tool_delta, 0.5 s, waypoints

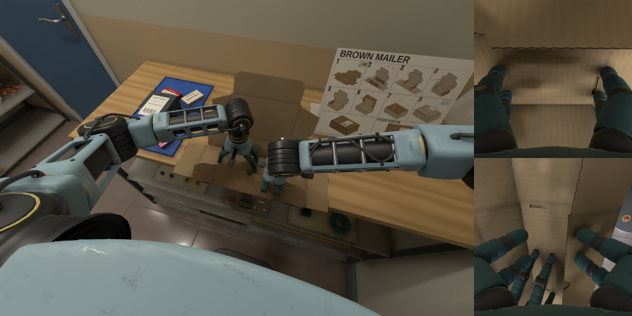R 118 515 274, 10 93 35, -25 36 -90, 53, tips 19 -35 118, 19 34 117, -19 36 118, -19 -35 118. L 5 551 346, 0 100 1, -96 0 27, 112, tips 19 66 131, 19 -67 131, -19 -66 131, -19 66 131. Base. Head 17 57. Camera 1426, 0 84 54, 100 0 0

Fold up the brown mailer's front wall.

R501495507501500501503t500500500i500503502m500498499r500499500 L502500513500501501490t500493502i500508503m500506502r500494502 B500500500 E500500
